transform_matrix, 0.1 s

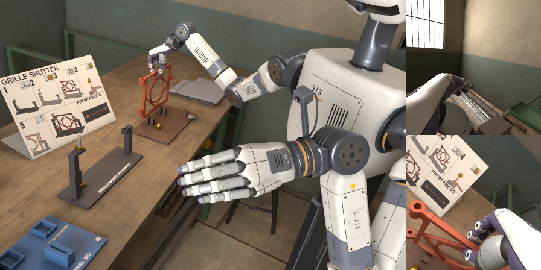R 241 -793 248, 0 1 -100, 64 -77 -1, 1, tips 16 34 124, 23 51 124, 5 50 126, -10 43 56, -22 42 51. L 553 125 471, 57 -58 -58, -82 -38 -42, 96, tips 15 12 123, 21 -106 124, 4 -106 125, -13 -107 122, -28 -104 102. Camera 818 504 811, -48 -72 -51, -87 48 14
right matrix: 0.766 0.643 -0.004 0.241 0.643 -0.766 0.005 -0.793 0.000 -0.007 -1.000 0.248; gripper: 0.001; thumb: 0.016 0.034 0.124; index: 0.023 0.051 0.124; middle: 0.005 0.050 0.126; ring: -0.010 0.043 0.056; little: -0.022 0.042 0.051
left matrix: -0.025 -0.822 0.569 0.553 -0.721 -0.379 -0.580 0.125 0.692 -0.424 -0.584 0.471; gripper: 0.096; thumb: 0.015 0.012 0.123; index: 0.021 -0.106 0.124; middle: 0.004 -0.106 0.125; ring: -0.013 -0.107 0.122; little: -0.028 -0.104 0.102

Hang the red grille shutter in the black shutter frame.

right matrix: 0.766 0.643 -0.004 0.265 0.643 -0.766 0.005 -0.774 0.000 -0.007 -1.000 0.259; gripper: 0.000; thumb: 0.015 0.048 0.119; index: 0.022 0.045 0.122; middle: 0.005 0.039 0.119
left matrix: -0.026 -0.822 0.568 0.552 -0.720 -0.379 -0.581 0.127 0.694 -0.424 -0.582 0.471
